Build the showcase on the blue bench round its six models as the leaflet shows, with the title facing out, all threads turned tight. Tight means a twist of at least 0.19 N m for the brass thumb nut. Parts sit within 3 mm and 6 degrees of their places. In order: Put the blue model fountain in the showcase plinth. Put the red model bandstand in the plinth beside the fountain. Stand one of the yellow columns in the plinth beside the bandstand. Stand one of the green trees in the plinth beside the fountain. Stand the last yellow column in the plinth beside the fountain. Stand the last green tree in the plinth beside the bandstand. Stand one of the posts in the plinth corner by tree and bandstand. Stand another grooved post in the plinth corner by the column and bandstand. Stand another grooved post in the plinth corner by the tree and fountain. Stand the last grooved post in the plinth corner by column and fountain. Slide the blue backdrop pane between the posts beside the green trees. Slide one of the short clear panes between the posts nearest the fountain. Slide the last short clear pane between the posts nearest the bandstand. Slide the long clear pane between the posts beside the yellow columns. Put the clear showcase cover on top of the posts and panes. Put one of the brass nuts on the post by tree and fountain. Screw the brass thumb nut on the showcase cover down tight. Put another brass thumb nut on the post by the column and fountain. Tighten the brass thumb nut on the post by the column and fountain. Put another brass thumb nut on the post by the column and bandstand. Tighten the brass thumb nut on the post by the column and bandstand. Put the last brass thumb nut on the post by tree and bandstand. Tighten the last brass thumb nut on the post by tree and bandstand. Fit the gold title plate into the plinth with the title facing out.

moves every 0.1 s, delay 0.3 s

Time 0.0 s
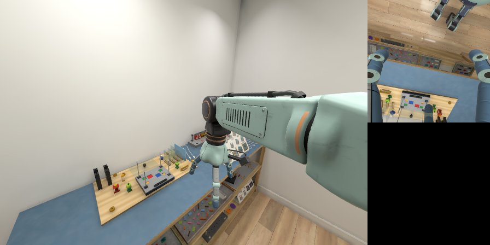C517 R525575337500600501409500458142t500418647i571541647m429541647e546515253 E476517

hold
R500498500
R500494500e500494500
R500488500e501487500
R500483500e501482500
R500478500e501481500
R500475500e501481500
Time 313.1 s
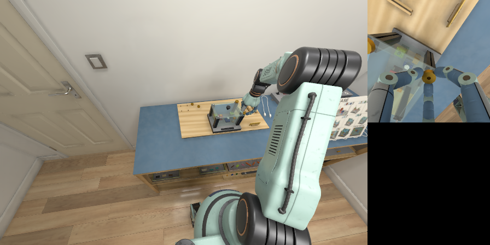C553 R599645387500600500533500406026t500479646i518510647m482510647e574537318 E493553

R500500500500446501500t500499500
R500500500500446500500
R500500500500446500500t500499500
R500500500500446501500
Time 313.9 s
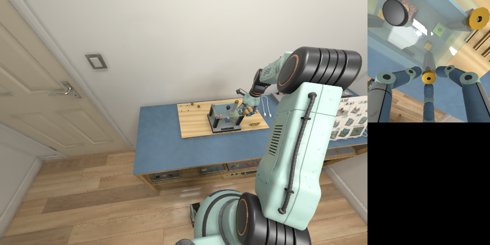C553 R599645387500600500591500541030t500477646i520511647m480512647e574536318 E493553

R500500500500445500500
R500500500500446500500
R500500500500446500500
R500500500499446500500
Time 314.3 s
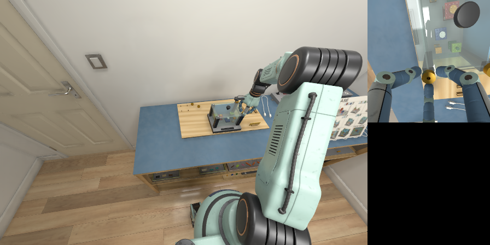C553 R599645386500600500530500595030t500477646i520511647m480512647e574536318 E493553

R500500500499445500500
R500500500500445501500
R500500500500445501500
R500500500500445500500
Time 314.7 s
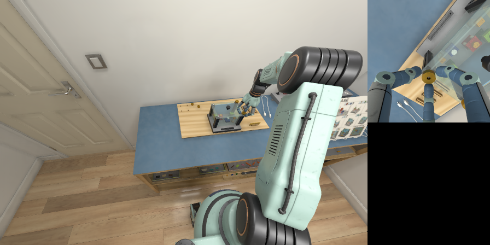C553 R599645386500600500451500587030t500477646i520511647m480512647e574536318 E493553

R500500500500446500500
R500500500500445500500
R500500500500444500500
R500500500500446500500
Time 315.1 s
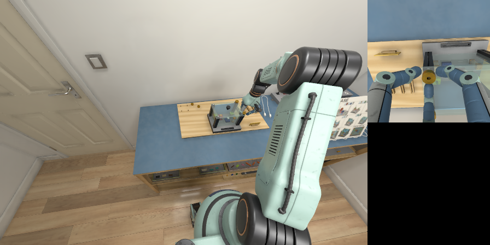C553 R599645386500600500403500523030t500477646i520511647m480512647e574536318 E493553

R500500500500445501500
R500500500500449501500
R500500500500468500500
hold
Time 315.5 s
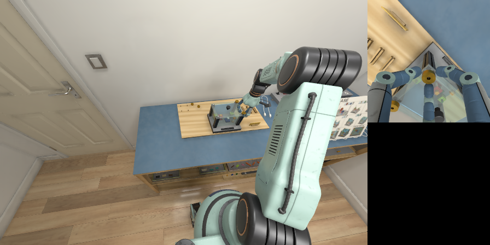C553 R599645386500600500418500443030t500477646i520511647m480512647e574537318 E493553

hold
R500500500500500500500
hold
Rt500504500i496497500m504497500
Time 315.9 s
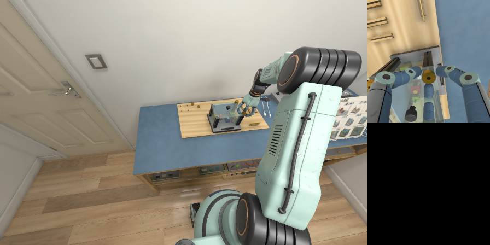C553 R599645386500600500445500416030t500477646i520511647m480512647e574537318 E493553

R500500500500501500500
R500500500500503500500t500504500i495497500m504497500
R500500500500504500500t500504500i498499500m505497500
R500500500500507500500t500504500i500500499m501500499
R500500500500513500500t500504499i493496497m506497497
R500500500500520500500t500511495i483491491m515491491
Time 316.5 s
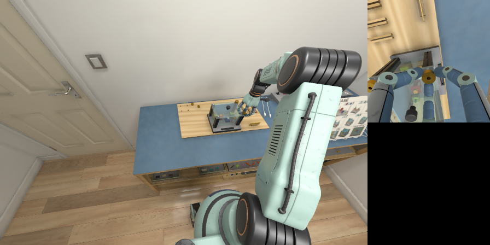C553 R599645386500600500443500418022t500481646i517509647m484509647e574537318 E493553

R500500500500535500500t500514492i478489488m519488488
R501500500500549500500m518488489
R501499500500554499500t500514492i479489488m518487488
R500499500500555499500t500516491i478487485m521486486
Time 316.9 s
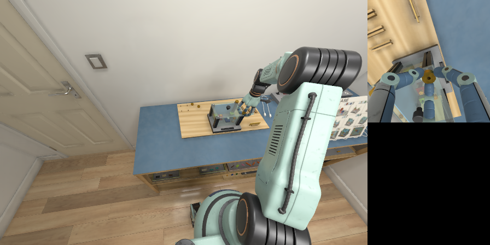C553 R599645386500600500424500435019t500483647i516508646m486509646e574537318 E493553

R500499500500556500500t500518490i475485483m523484484
R501499500500555500500t500519489m524484483
R501499500500556499500
R501499500500557499500m523483483
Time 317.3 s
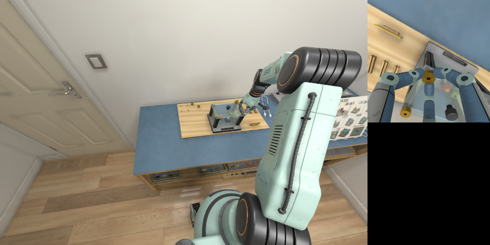C553 R599645386500600500401500510018t500483646i515508646m486509646e574536318 E493553

R500499500500556500500
R500499499500556500500
R500499499500557500500
R500499499500556499500
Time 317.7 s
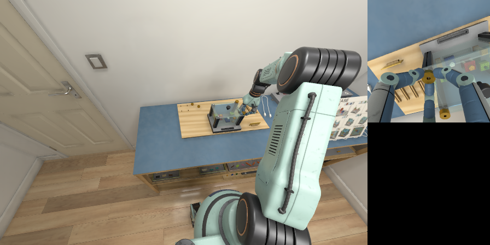C553 R599645387500600500441500581017t500483646i515508646m487509646e574537318 E493553

R500499499500555499500
R500499499500555500500
R500499500500556500500
R500499500500554500500
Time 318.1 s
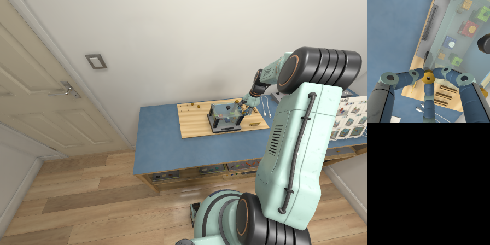C553 R599645386500600500522500598018t500483646i515508646m487509646e574537318 E493553

R500499499500544500500m522482484
R500499500500533500500t500514493i481491489m515486489
R499499500500528499500m514485490
R499499500500527499500i479491488m515485489
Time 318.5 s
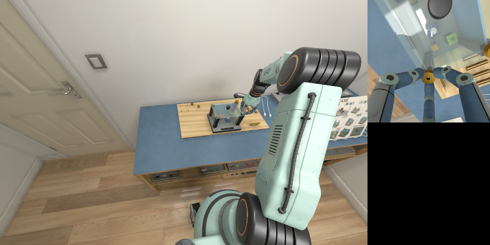C553 R599645386500600500585500552017t500483646i515507646m487509646e574537318 E493553

R499499500500527500500t500517491i477490486m517483487
R499499500500527500500t500519490i474489484m520481485
R499499500500527500500t500520489i473489483m520480483
R499499500500526500500
